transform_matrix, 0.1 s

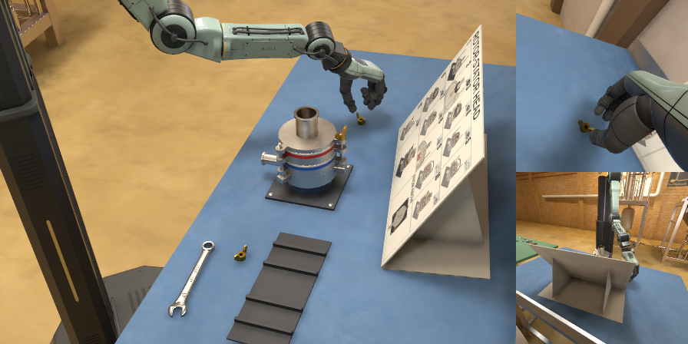R 709 -46 66, 0 0 -100, 100 8 0, 27, tips 20 33 148, 30 79 150, 8 79 150, -13 48 79. Base. Camera 56 -1491 1110, 19 76 -62, 95 -31 -9
matrix: -0.084 0.997 0.000 0.709 0.996 0.084 0.005 -0.046 0.005 0.000 -1.000 0.066; gripper: 0.027; thumb: 0.020 0.033 0.148; index: 0.030 0.079 0.150; middle: 0.008 0.079 0.150; ring: -0.013 0.048 0.079
base: 0.000 0.000 0.000

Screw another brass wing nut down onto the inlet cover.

matrix: -0.083 0.997 0.002 0.711 0.997 0.083 -0.004 -0.039 -0.004 0.002 -1.000 0.041; middle: 0.008 0.079 0.149; ring: -0.013 0.049 0.079
